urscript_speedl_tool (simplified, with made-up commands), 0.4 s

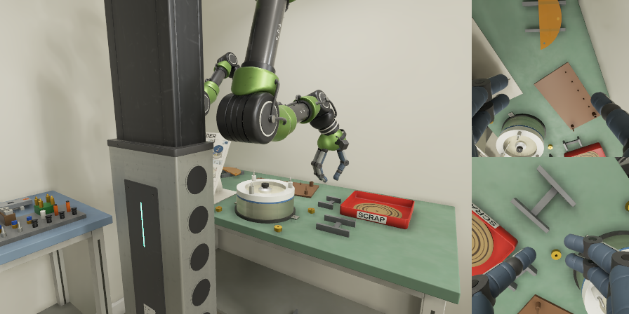R 299 246 871, 0 100 0, -97 0 -24, 30, tips 0 -24 145, 12 23 146, -12 23 146. L 27 56 1412, 0 100 0, 92 0 39, 88, tips 0 53 146, 12 -52 147, -12 -52 147. Base. Camera 409, 0 20 98, 100 1 0

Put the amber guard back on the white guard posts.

right: speedl(in_tool([-0.002, -0.002, 0.001, 0.00, 0.00, 0.00]), a=5)
right: rq_move(194)
right: set_thumb([0.000, 0.000, 0.000])
right: set_index([0.000, 0.000, 0.000])
right: set_middle([0.000, 0.000, 0.000])
left: speedl(in_tool([0.052, -0.003, 0.126, 0.00, 0.00, -0.05]), a=5)
left: rq_move(77)
left: set_thumb([0.000, 0.000, 0.000])
left: set_index([0.000, 0.000, 0.000])
left: set_middle([0.000, 0.000, 0.000])
set_base([0.000, 0.000, 0.000])
